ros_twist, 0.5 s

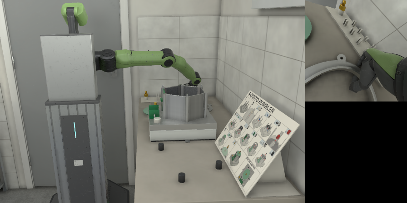R 325 -677 758, -7 -10 -99, 92 37 -10, 23, tips 16 20 106, 17 73 107, 6 44 75, -10 40 66. Base. Camera -1495 -296 1360, 95 -7 -30, -8 -100 -2

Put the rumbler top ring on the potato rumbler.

twist: {linear: {x: 0.000, y: 0.000, z: 0.000}, angular: {x: 0.00, y: 0.00, z: 0.00}}
gripper: {position: 0.015}
thumb: {thumb_x: 0.002, thumb_y: 0.011, thumb_z: 0.000}
index: {index_x: 0.002, index_y: -0.017, index_z: -0.001}
middle: {middle_x: 0.000, middle_y: 0.000, middle_z: 0.000}
ring: {ring_x: 0.000, ring_y: 0.000, ring_z: 0.000}
cmd_vel: {linear: {x: 0.000, y: 0.000}, angular: {z: 0.000}}
